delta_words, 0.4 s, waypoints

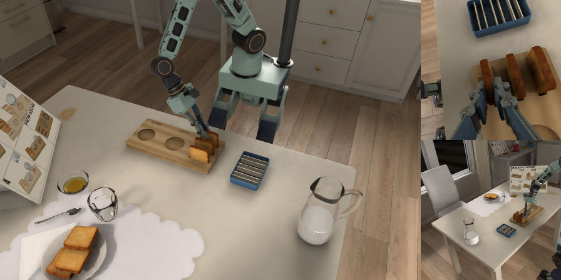R -24 811 903, 49 84 -22, -42 0 -91, 12. Base. Camera 1646, 0 68 73, 100 1 0

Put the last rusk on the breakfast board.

R down 5 ccw 1 open 11 B500500500
